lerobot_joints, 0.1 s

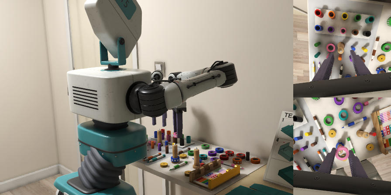R joints 101 17 -101 102 -81 81 -66, 402 -21 144, 0 0 -100, -51 -86 0, 40. L joints 86 40 -86 92 -93 92 -114, 503 207 129, 0 0 -100, 25 -97 0, 52. Torso joints 318. Base. Camera -676 -1018 618, 65 73 -20, 74 -67 -4
{"right_j1.pos": 101.3, "right_j2.pos": 16.9, "right_j3.pos": -100.8, "right_j4.pos": 101.9, "right_j5.pos": -80.9, "right_j6.pos": 80.7, "right_j7.pos": -66.3, "right_grip.pos": 32, "left_j1.pos": 86.2, "left_j2.pos": 40.5, "left_j3.pos": -85.6, "left_j4.pos": 91.6, "left_j5.pos": -93.0, "left_j6.pos": 92.1, "left_j7.pos": -114.3, "left_grip.pos": 41, "t1.pos": 318.5, "forward.pos": 0.0, "left.pos": 0.0, "turn_left.pos": 0.0}

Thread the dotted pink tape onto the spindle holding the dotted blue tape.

{"right_j1.pos": 99.4, "right_j2.pos": 14.9, "right_j3.pos": -101.8, "right_j4.pos": 102.1, "right_j5.pos": -82.9, "right_j6.pos": 79.0, "right_j7.pos": -64.6, "right_grip.pos": 30, "left_j1.pos": 85.6, "left_j2.pos": 40.7, "left_j3.pos": -85.7, "left_j4.pos": 90.9, "left_j5.pos": -93.2, "left_j6.pos": 91.4, "left_j7.pos": -115.0, "left_grip.pos": 41, "t1.pos": 318.5, "forward.pos": 0.0, "left.pos": 0.0, "turn_left.pos": 0.0}
